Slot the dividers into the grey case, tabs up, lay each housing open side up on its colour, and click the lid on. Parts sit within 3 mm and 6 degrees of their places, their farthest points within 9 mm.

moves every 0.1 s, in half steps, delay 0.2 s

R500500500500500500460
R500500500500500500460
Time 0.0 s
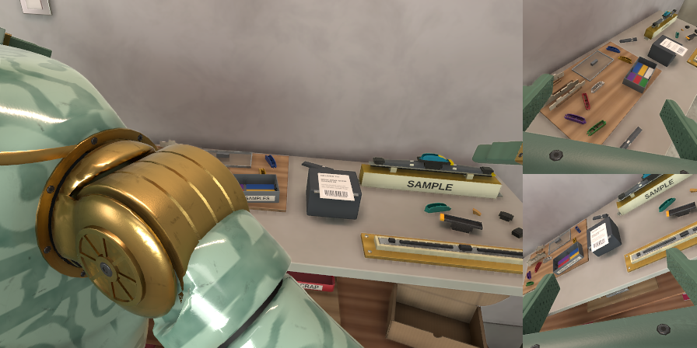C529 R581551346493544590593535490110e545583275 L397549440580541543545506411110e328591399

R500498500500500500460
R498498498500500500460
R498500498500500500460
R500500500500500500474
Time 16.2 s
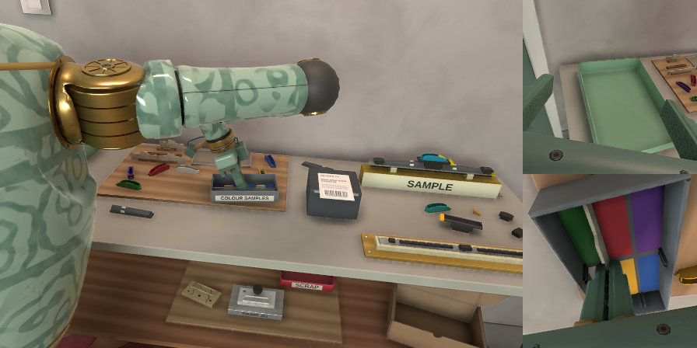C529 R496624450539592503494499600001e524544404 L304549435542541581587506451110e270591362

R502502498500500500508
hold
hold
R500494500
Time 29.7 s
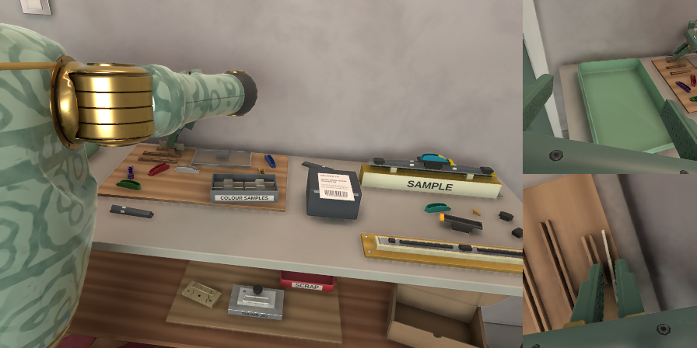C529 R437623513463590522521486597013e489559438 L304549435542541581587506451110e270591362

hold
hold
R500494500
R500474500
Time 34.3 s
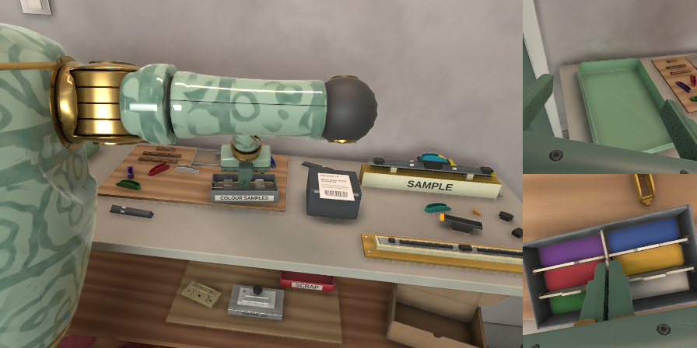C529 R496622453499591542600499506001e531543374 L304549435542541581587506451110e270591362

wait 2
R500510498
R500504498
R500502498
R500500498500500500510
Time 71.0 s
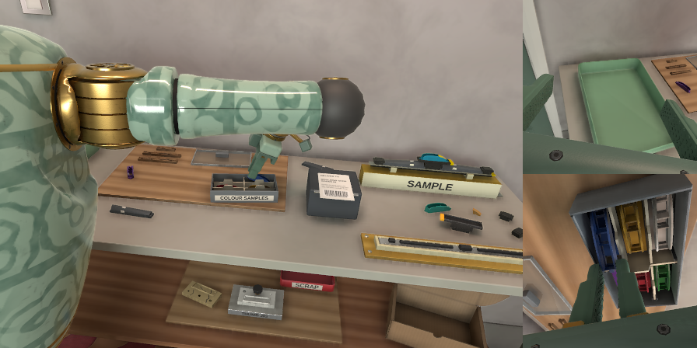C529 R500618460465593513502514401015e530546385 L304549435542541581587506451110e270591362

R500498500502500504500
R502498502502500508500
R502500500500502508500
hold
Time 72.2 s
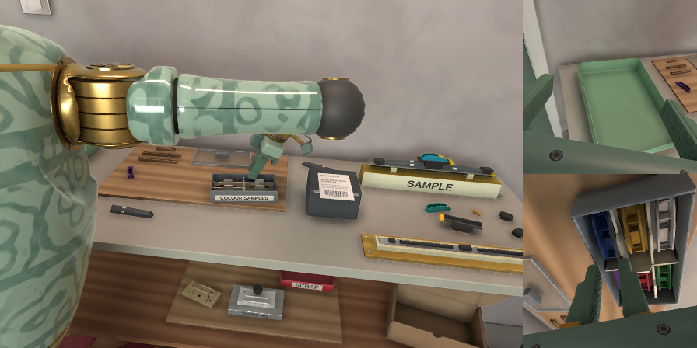C529 R500618460461591513501515401019e530546384 L304549435542541581587506451110e270591362

R476466500508486496506
R446468502516468490500
R418478504524452484500
R402488506528444480500
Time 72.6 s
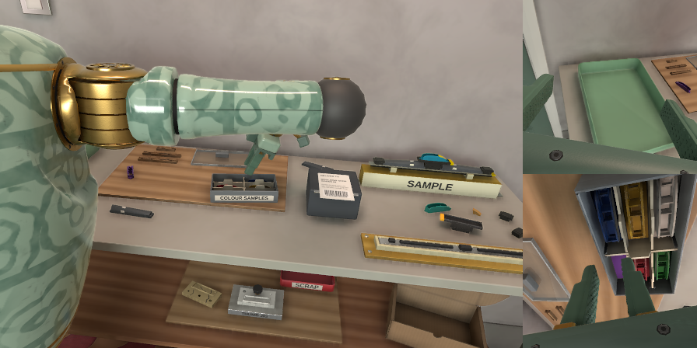C529 R494613460463592515514521403025e530546384 L305549435542541581587506451110e270591362

R398496506530440478500
R398498506528438478500e488496554
R398498506528438478500e480494564
R400498508526440476500e474492574
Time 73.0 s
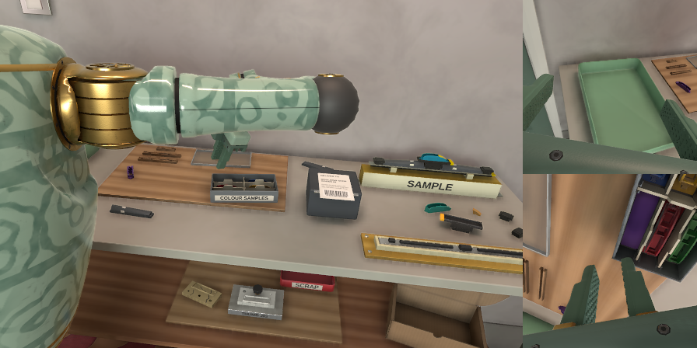C529 R472611462471594519557533425025e528546393 L304549435542541581587506451110e270591362

R398502504524440474500e466498582
R398500506524438474500e454496590
R398498506522438474500
R400498506520440472500
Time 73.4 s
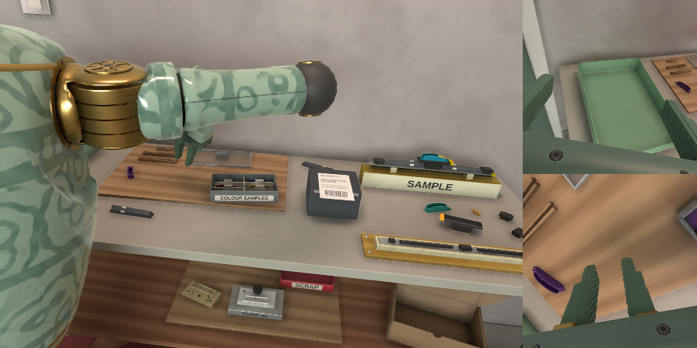C529 R450611464479594526589529466025e520545411 L304549435542541581587506451110e270591362

R402500506518440470500
R408504506516444472500
R416510506514450476500
R442516504510464482500
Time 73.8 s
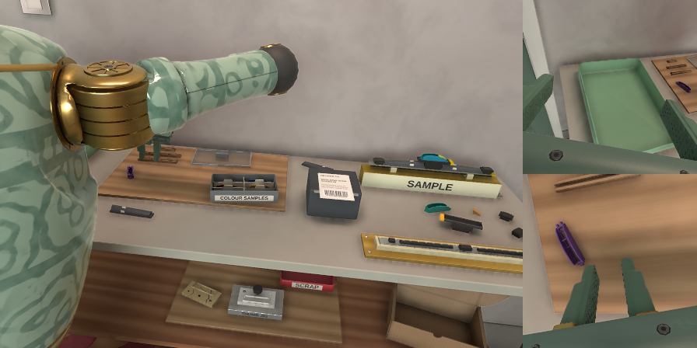C529 R429612466487594531599509512025e503542431 L304549435542541581587506451110e270591362

R468520502506480490500e456494528
R488514500502492496500e480498512
hold
hold
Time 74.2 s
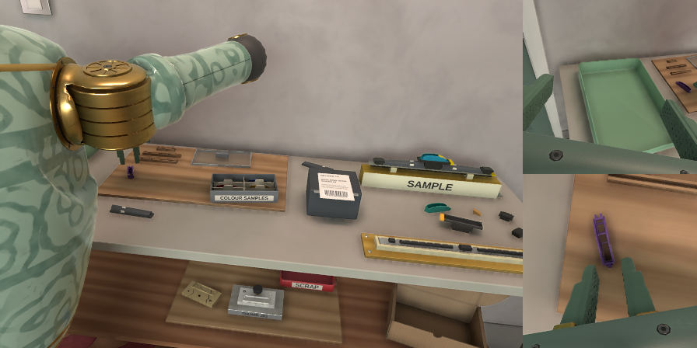C529 R420615466491594534595499530025e493541438 L304549435542541581587506451110e270591362

hold
R496506506500500502500
R492512512
R494514510
R498516504
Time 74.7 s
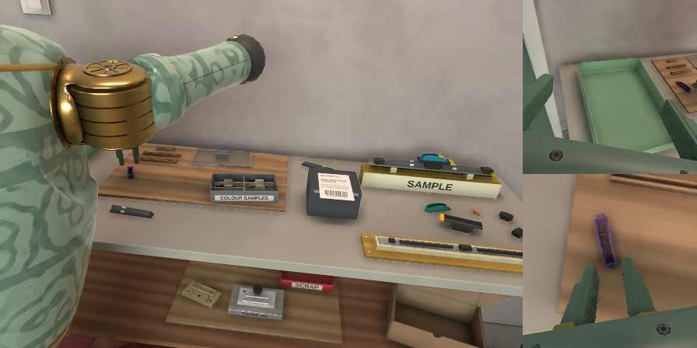C529 R419616467490594534595500530025e492542439 L304549435542541581587506451110e270591362

R500524500
R500532498
R500528498
R500518500
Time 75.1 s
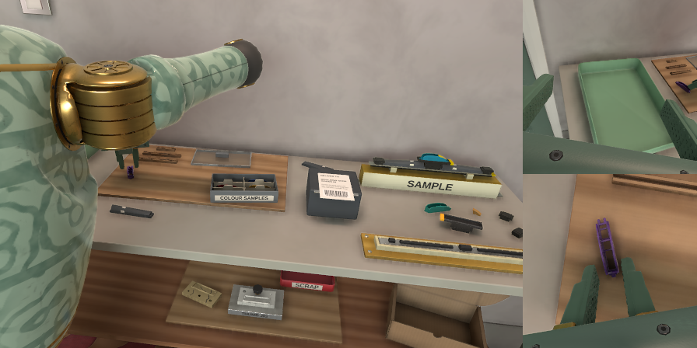C529 R419621468490594534595500530025e491546439 L304549435542541581587506451110e270591362

R500508500
R500502498502500502488
hold
R502498500500500500500
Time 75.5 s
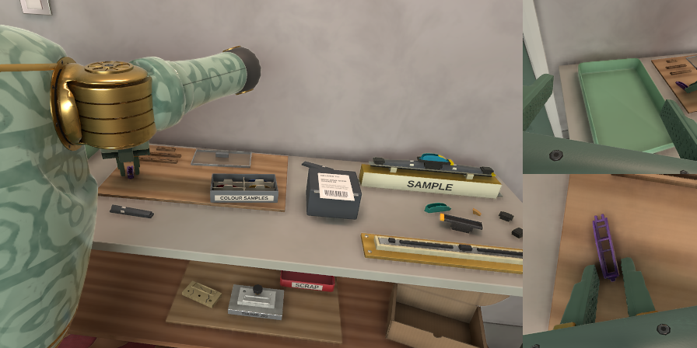C529 R418625468490594534595500530025e491548439 L304549435542541581587506451110e270591362

R500500500500500500497
R500496500500500500500
R500476498
R506454498498504500500
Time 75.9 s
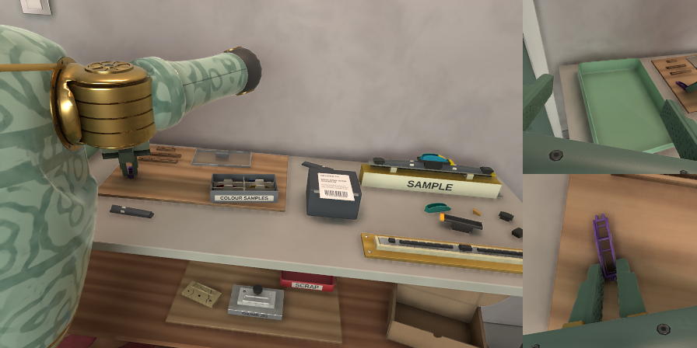C529 R418625468489593534595500530015e491548439 L304549435542541581587506451110e270591362

R526438496494520506500
R550436494488540512500
R570452490484554516500e566482452
R578474488480562518500e566494446
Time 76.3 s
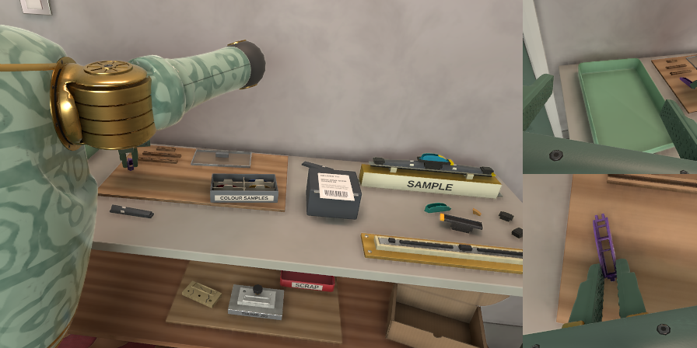C529 R422614468490594532598504520015e498542435 L304549435543541581587506451110e270591362

R582488488478566518500
R584492488480568514500
R584494488480568512500
R582492488480568512500
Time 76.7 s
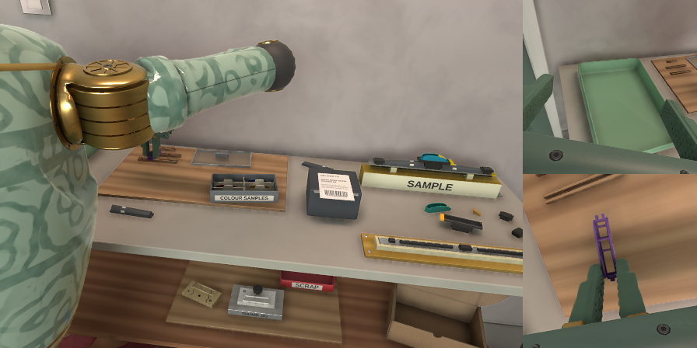C529 R440609465490597523595517472015e511542423 L304549435543541581587506451110e270591362

R584492488480568510500
R584492488480568508500
R584492488480568506500
R584494488480568504500
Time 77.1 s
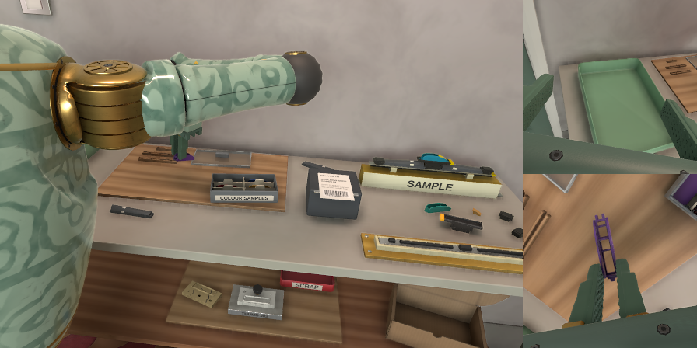C529 R458608463490599514567517427015e520544410 L304549435543541581587506451110e270591362

R578496490482564502500
R570500490484558500500
R552508492488542500500
R532514496492526500500
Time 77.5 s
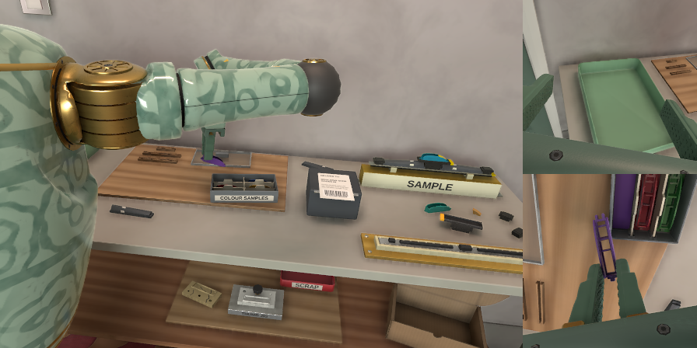C529 R475607460491599504523506403015e525544401 L304549435543541581587506451110e270591362

R514512498496512498500
hold
hold
hold
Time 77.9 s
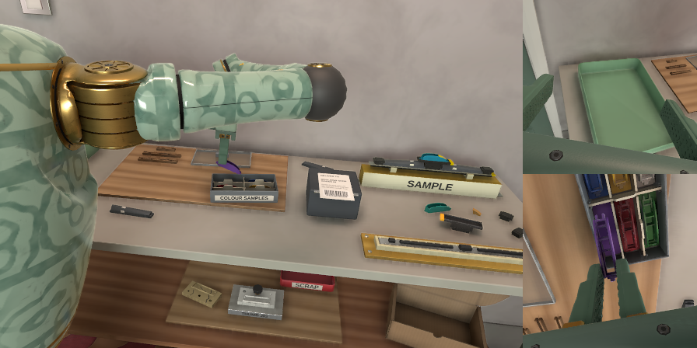C529 R481609459492600501506501400015e526545400 L304549435542541581587506451110e270591362

R500510498502498498500
R500522496502496498500
R500528498
R500530498
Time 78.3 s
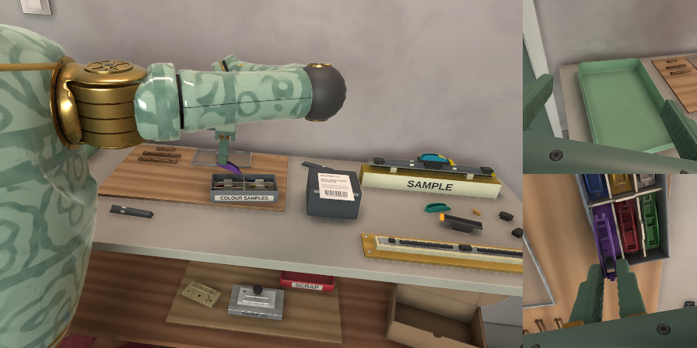C529 R481611459493600501507502400015e525545400 L304549435542541581587506451110e270591362

R500528500
R500524498e498496506
R500516498e498498504
R498510500e498502504
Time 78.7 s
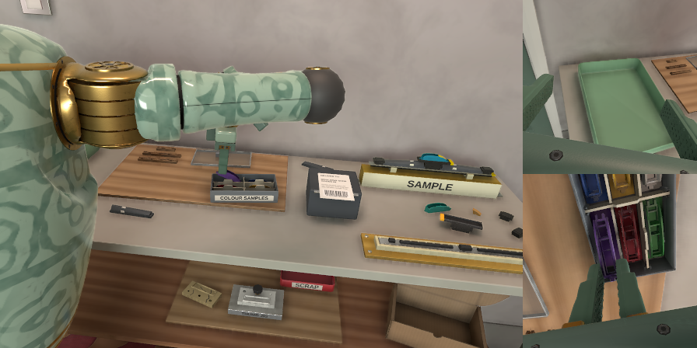C529 R481617459493600501508502400015e525546401 L304549435542541581587506451110e270591362

hold
hold
hold
hold
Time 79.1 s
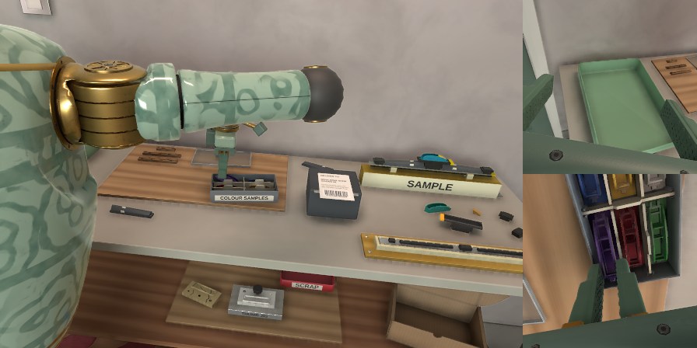C529 R481619459493600501507502400015e525546401 L304549435542541581587506451110e270591362

R502502500500500500504
hold
hold
hold
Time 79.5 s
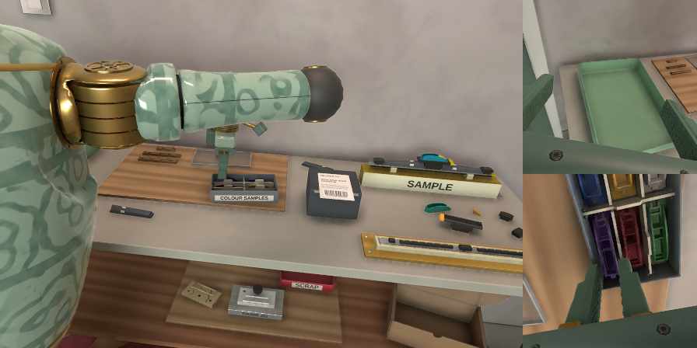C529 R481619459494600501507502400019e525546401 L304549435542541581587506451110e270591362

R500496498
R500480498
R500462500500500500505
R498458500
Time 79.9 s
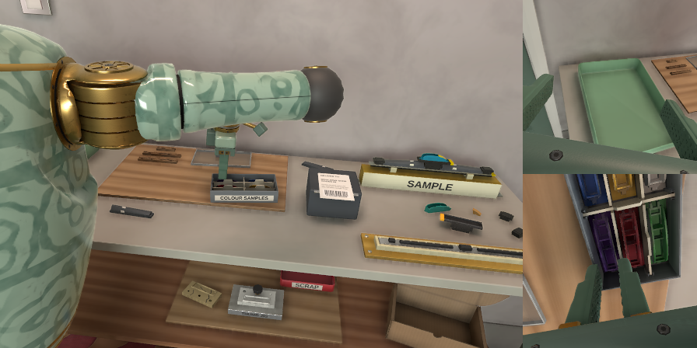C529 R481617459493600501507502400019e525546401 L304549435542541581587506451110e270591362

R498464500
R500480500
hold
hold
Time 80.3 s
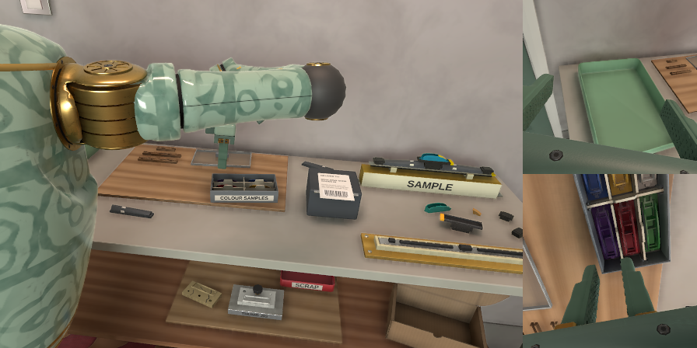C529 R481610459493600501507502400024e525544400 L304549435542541581587506451110e270591362

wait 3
R500498516500502494500
R498498534500502488500
R496500538500502488500
R496500532500502490500
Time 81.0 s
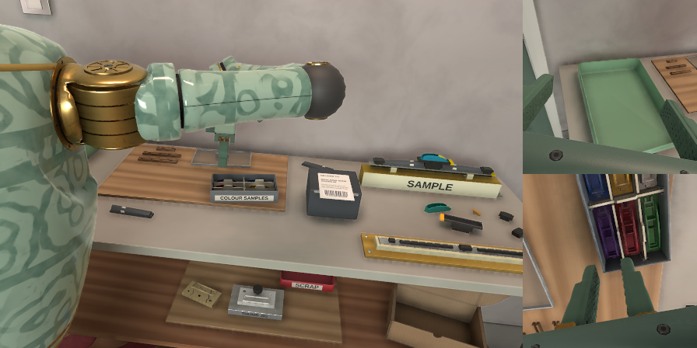C529 R481610461496600501507501400024e524544404 L305549435542541581587506451110e270591362

R498498518
hold
R500500498500500498500
hold
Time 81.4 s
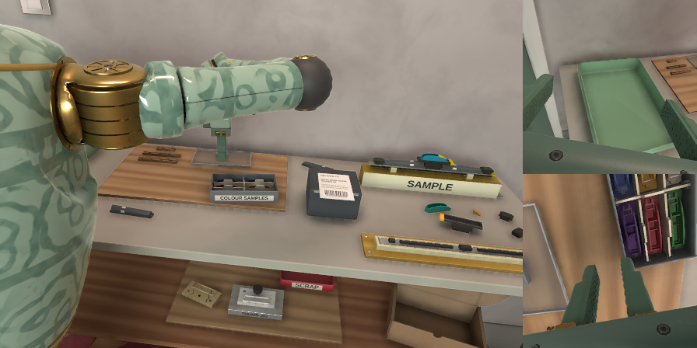C529 R480610467502600501506501400024e521544409 L304549435542541581587506451110e270591362

hold
R512496500502502492500
R526494500500504484500
R538494502500506474500
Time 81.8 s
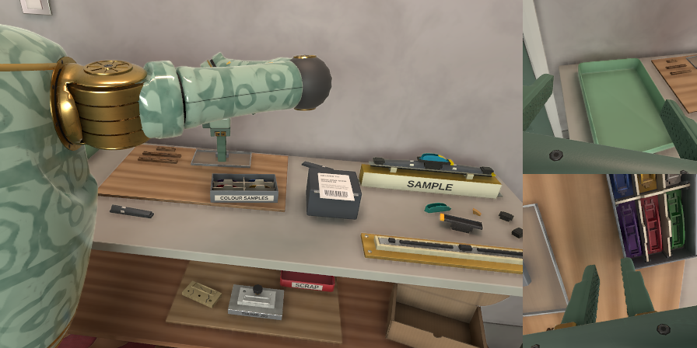C529 R481610467503600501505501400024e521544409 L304549435542541581587506451110e270591362

R544492502500506468500
R546490502500506466500
R544490502502506468500
R534492500502506474500
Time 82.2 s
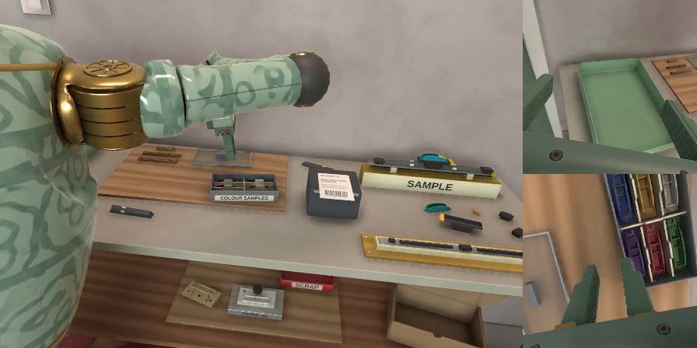C529 R489609467523597500501500400024e520542412 L304549435542541581587506451110e270591362

R524494500500504482500
hold
R504498500
hold
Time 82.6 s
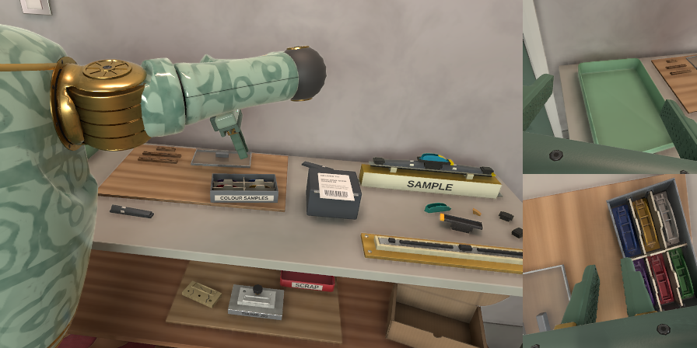C529 R496608467538592500497501400024e519541413 L304549435542541581587506451110e270591362

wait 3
R500500500
R498502500
hold
hold
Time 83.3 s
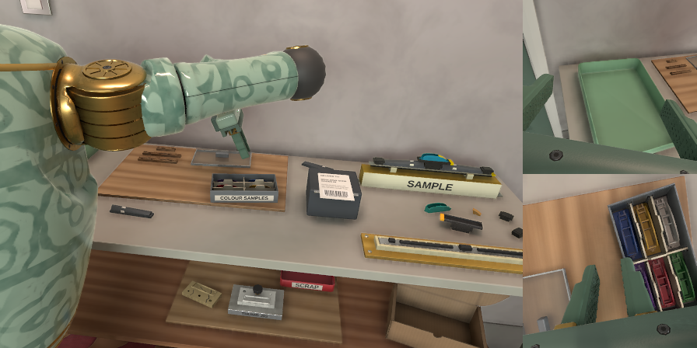C529 R496608468539592499497500400024e518541413 L304549435542541581587506451110e270591362

hold
R490500516
R480504536
R468506556e458496556
R458508572e446494564
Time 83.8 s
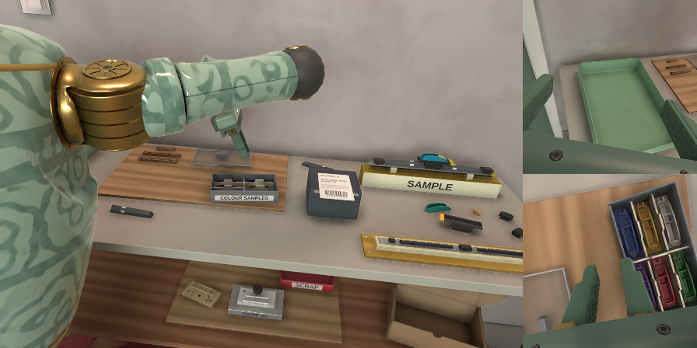C529 R494608470538592500498500400024e516541417 L305549435542541581587506451110e270591362

R452508582
R450510582
R454514576502500500500
R460516568
